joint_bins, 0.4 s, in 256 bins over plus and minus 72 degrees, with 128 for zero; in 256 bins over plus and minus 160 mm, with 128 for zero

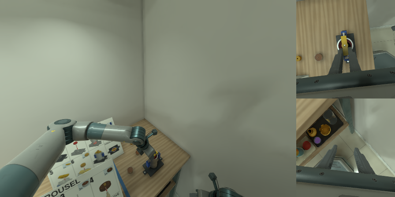R joints 16 59 -58 132 -153 69 76, 407 -259 782, 34 16 -93, -11 -97 -21, 56. L joints 76 28 -95 117 -120 71 46, 545 10 929, 23 -25 -94, -73 -68 0, 17. Torso joints 791. Base. Camera 146 4 1546, 89 5 -45, 6 -100 0

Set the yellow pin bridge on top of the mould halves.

128 128 128 128 128 128 128 111 128 128 128 128 128 128 128 55 128 128 128 128
